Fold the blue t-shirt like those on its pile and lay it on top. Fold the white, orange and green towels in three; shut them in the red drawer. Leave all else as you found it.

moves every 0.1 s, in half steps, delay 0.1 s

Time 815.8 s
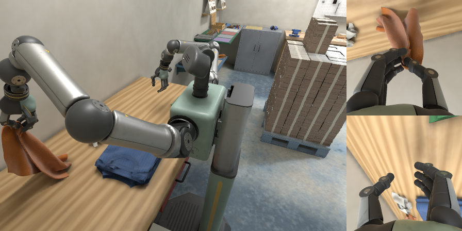C533 R479648562472595512578530446045t500468645i523530647m500531647r477531647e568587577 L371605393459590517436485425003t500508643i523497644m500488647r477494645e457566343

L523428516506500512500e526478503
L522434515504500511500e522480505
L515458510502500507500e512486504
L506484502e503496502
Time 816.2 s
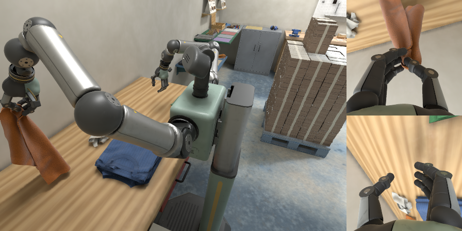C533 R479648562472595512578530446045t500468645i523530647m500531647r477531647e568587577 L375590397452585520437482424003t500508643i523497644m500488647r477494645e463561344

hold
hold
L503500500
hold
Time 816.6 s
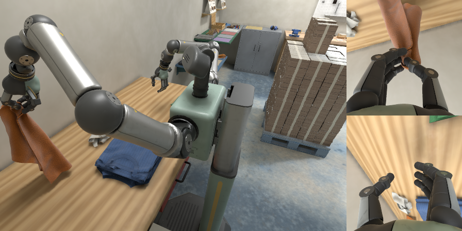C533 R479648562472595512578530446045t500468645i523530647m500531647r477531647e568587577 L375590397451585520437482424003t500508643i523497644m500488647r477494645e463560344

R503496500 L503496500
R503488500e498488499 L501488498e500490500
R501474498e497474500 L501476498e501476498
R501462498e497462500 L504462498e501464498
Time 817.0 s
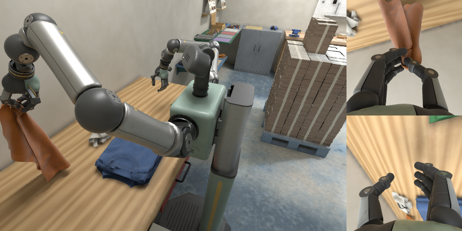C533 R479646562472595512578530446045t500468645i523530647m500531647r477531647e568586577 L375588397451585520437482424003t500508643i523497644m500488647r477494645e463560344

R503454500e498456499 L504452498e500458503
R503448500e498452499 L503446500e499454507
R501450498e497452498 L503448500e499454504
R501452498e498454499 L501452498e500456503
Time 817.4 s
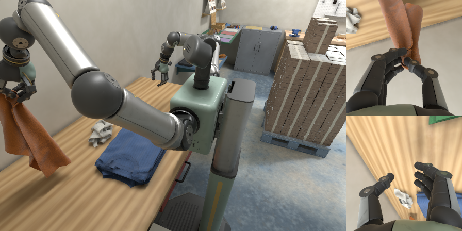C533 R479636562472595512578530446045t500468645i523530647m500531647r477531647e568577577 L375578397451585520437482424003t500508643i523497644m500488647r477494645e464550345

R501454498e498456499 L501454498e499458502
R503458500e497458500 L501456498e497460500
R504458498e497456500 L503456500e500458500
R502456497e498454499 L503456500e500458500
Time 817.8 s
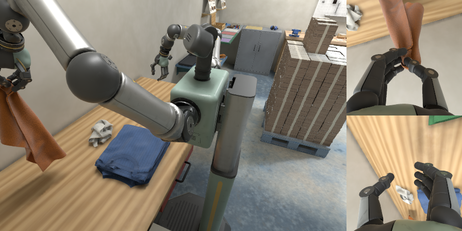C533 R479626562472595512578530446045t500468645i523530647m500531647r477531647e568567577 L375568397451585520437482424003t500508643i523497644m500488647r477494645e464541345

R501456498e498456499 L504458498e500460500
R503458500e497460500 L502460497e500462500
R503460500e497460500 L501458498e500460500
R503460500e497458500 L503458500e498460499
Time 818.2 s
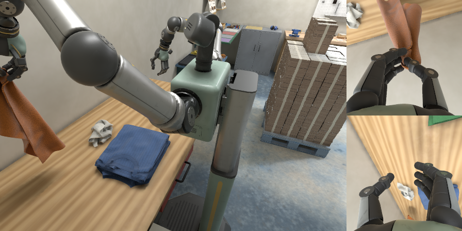C533 R479617562472595512578530446045t500468645i523530647m500531647r477531647e568558577 L375559397451585520437482424003t500508643i523497644m500488647r477494645e464531345

R503466500e497458500 L503464500e498462496
R501476498e499468502 L503476500e498472493
R501488498 L503488500
L501496498
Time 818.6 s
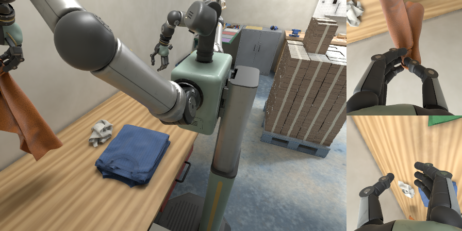C533 R479611562472595512578530446045t500468645i523530647m500531647r477531647e568550577 L375553397451585520437482424003t500508643i523497644m500488647r477494645e464523344

hold
hold
L504496498500500503500
R504498498
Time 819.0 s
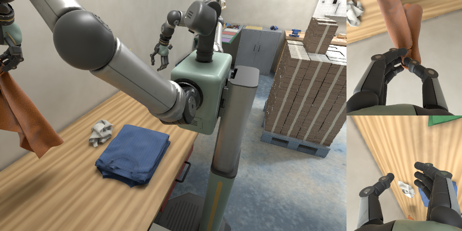C533 R479611562472595512578530446045t500468645i523530647m500531647r477531647e568549577 L375553397451585520437482424003t500508643i523497644m500488647r477494645e463523344

hold
hold
hold
hold
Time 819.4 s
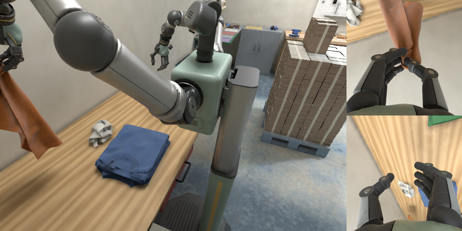C533 R479611562472595512578530446045t500468645i523530647m500531647r477531647e568549577 L375553397451585520437482424003t500508643i523497644m500488647r477494645e464523343

hold
L504498498
hold
hold
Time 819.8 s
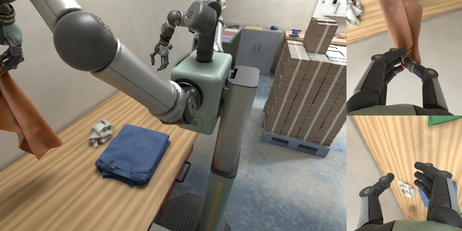C533 R479611562472595512578530446045t500468645i523530647m500531647r477531647e568549577 L375553397451585520437482424003t500508643i523497644m500488647r477494645e464523343

hold
hold
hold
hold
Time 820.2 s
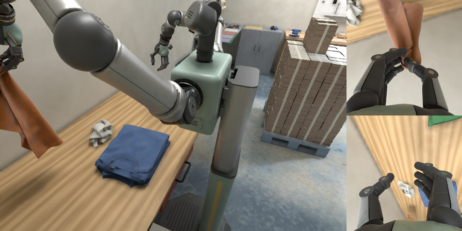C533 R479611562472595512578530446045t500468645i523530647m500531647r477531647e568549577 L375553397451585520437482424003t500508643i523497644m500488647r477494645e464523343

hold
hold
hold
hold
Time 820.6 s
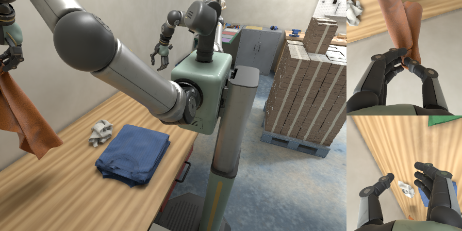C533 R479611562472595512578530446045t500468645i523530647m500531647r477531647e568549577 L375553397451585520437482424003t500508643i523497644m500488647r477494645e464523343

hold
hold
hold
hold
